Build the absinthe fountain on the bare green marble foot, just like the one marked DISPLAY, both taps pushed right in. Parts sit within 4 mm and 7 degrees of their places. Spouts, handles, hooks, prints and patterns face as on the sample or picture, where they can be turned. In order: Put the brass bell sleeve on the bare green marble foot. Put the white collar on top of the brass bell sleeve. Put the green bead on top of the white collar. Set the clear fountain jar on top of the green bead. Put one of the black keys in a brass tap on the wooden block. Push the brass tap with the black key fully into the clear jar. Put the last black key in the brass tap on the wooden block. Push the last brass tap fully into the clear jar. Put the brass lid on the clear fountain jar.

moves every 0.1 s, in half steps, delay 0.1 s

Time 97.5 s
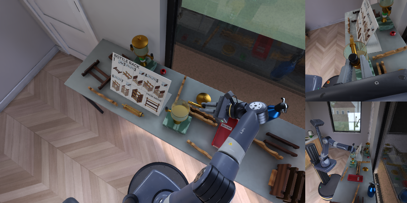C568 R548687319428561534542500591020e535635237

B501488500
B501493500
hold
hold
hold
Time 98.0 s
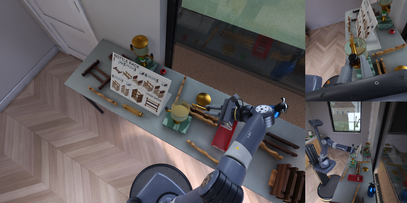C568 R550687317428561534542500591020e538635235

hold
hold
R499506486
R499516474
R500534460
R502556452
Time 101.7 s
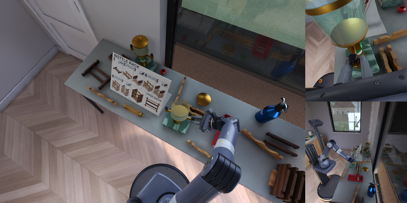C568 R542737320431565533543500590020e543645248

hold
hold
R488500503
R486500505
hold
R488502503
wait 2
R492504500
R496504498502500504500
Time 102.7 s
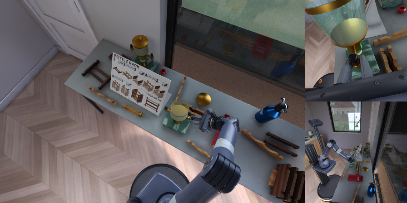C568 R542736320431564533543500590020e543645248

R498504498502500506500
R498504500
R496502500
hold
hold
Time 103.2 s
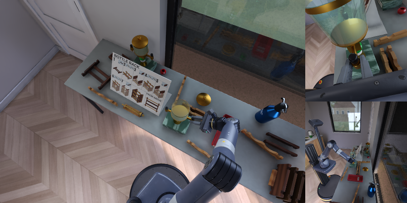C568 R542737319429562533543500590020e545646249

R494500500502500502516
hold
R496500498500500500500
hold
R506494496
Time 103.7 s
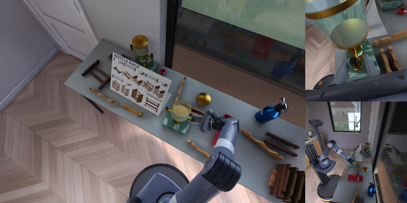C568 R542737320429562533543500590036e544646249

R512488493
R526476489
R539462484500502500500
R546462496500508500508
R547474518500514500500
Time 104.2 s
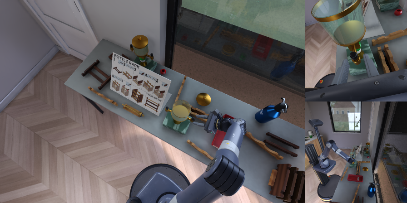C568 R550730318430562535545500589038e546644245

R546492544500522498500
R545510564498530498500
R541526572498532498500
R541536574500534496500
R541544574500536496500
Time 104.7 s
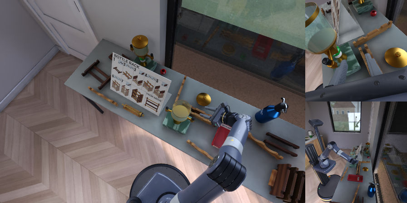C568 R562734335443564551567500574044e550650250

R537548572498536498500
R537550570498536498500
R537552568498536496500
R535554568498536496500
R535556568500536498500
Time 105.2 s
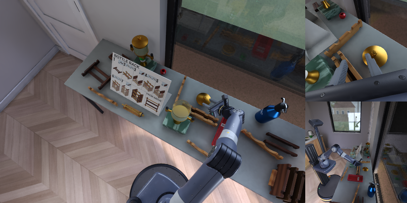C568 R574750356466566567589500546044e553661260

R531560565500532498500
R523560555498526498500
R512550539498516498500
R503538524500508498500
R498520510
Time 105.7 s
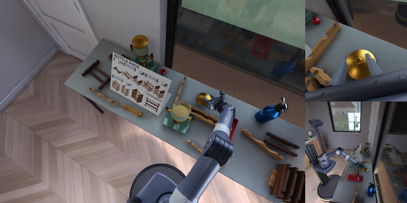C568 R578763368477567570595500531044e553674269

R498506502
hold
hold
hold
R498506500
R496518504
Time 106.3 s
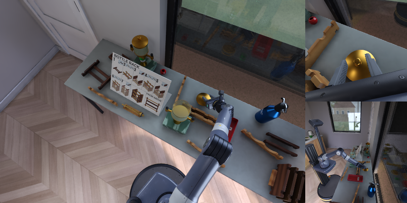C568 R578764368478567571595500530044e553675270

R494530508
R493534512
R494528508
R496518504
R500508500
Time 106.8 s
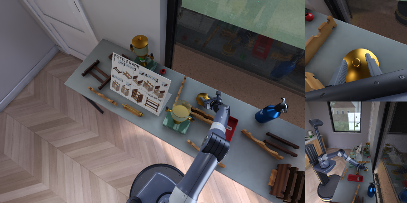C568 R576772371478567571595500530044e554681273

R500502500
hold
R500498498500500502460
R500498498500500502460
R500498498502500500460
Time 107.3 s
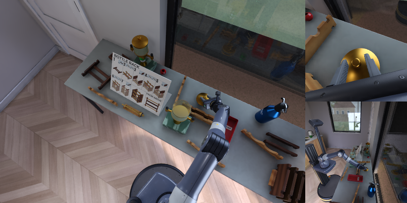C568 R576773372477567571595501530032e554682273

hold
hold
hold
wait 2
R500486498
R500470496
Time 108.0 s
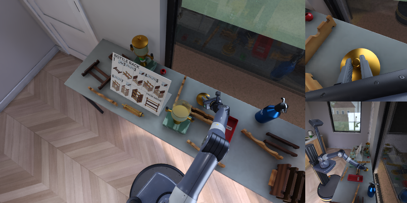C568 R576772372477567571595500530020e554682273

R498446492
R491426486500498500500
R485412475
R478408465500496500500
R474404461500496500500
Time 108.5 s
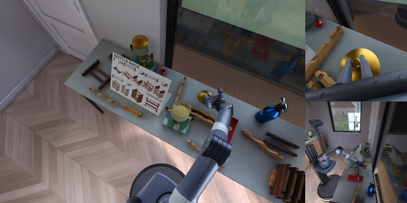C568 R573752367476567571595500532020e550666266

R474406459500494500500
R472406459500494500500
R472404459500496502500
R472404459500496500500
R474406459500494500500
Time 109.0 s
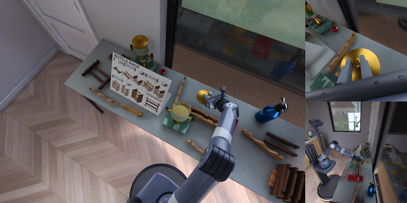C568 R565725355473567570593499536020e541647253

R472406457500494500500
R470406455500494500500
R466410450
R463416446500496502500
R459424440500494502500
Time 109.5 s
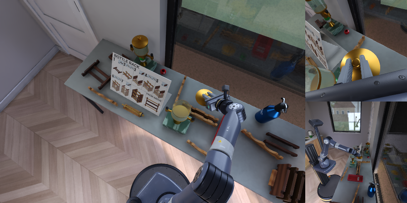C568 R557703344470567568592500540020e531633237

R455432432500494500500
R450450424500494500500
R444466418500494500500
R442486415500494500500
R442500419500494500500
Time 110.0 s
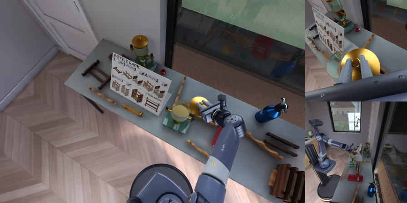C568 R543691323467567567590500544020e518625217

R449508438
R454512458498496500500
R467512485
R482512505
R492506508
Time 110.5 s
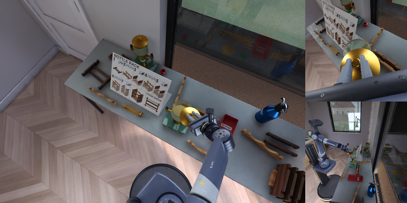C568 R532694315465567565588500547020e512623209

hold
R502498498
hold
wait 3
R502498500
hold
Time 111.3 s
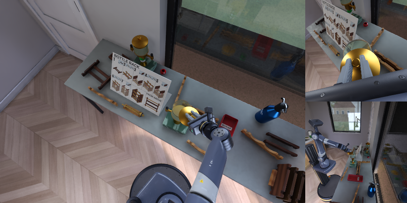C568 R532695315465567566588500547020e512623210

hold
hold
R496502506
R489502519
R481504533
R476508543
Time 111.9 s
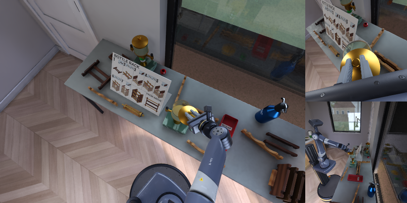C568 R530695319465567565588500547020e513623212

R474510547502500502500
R478510541
R487514525
R494518508
R500518500
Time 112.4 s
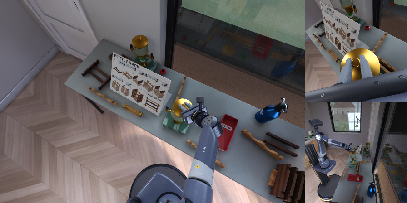C568 R525699329465566566588500547020e515625219

R502516498
R502512498
R500508498
hold
hold
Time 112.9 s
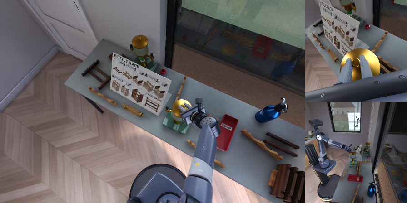C568 R525703329465566566588500547020e516625221

R502500496500500500520
hold
R500500498
hold
R502498498
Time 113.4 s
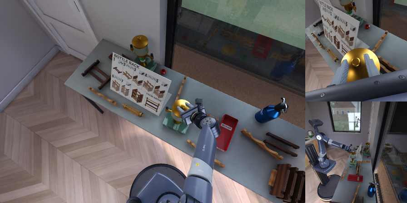C568 R525703329465566566588500547040e516625221

R504490492
R507482484
R513468473
R518456461
R518452447
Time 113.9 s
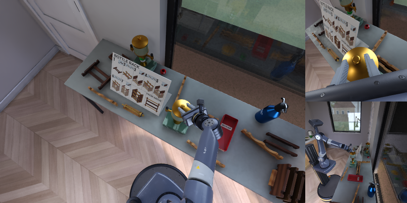C568 R527698325465566566588500547040e514624215

R513456433
R508462422
R504468414
R502472418
R501478430
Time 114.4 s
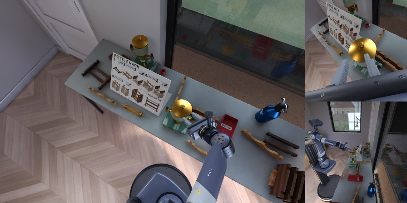C568 R530687305465566566589500546040e504623197

R502484450
R501490470
R501496486
hold
hold
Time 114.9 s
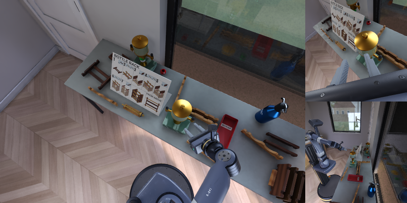C568 R530684295465566566588500547040e500623192

hold
hold
hold
hold
hold
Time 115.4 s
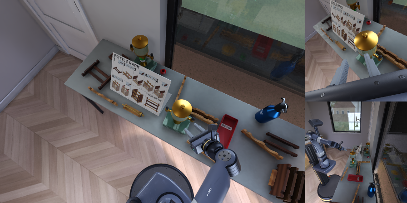C568 R530684295465566566588500547040e500623192

hold
hold
hold
hold
hold
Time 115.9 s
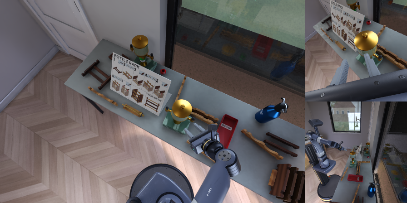C568 R530684295465566566588500547040e500623192

done
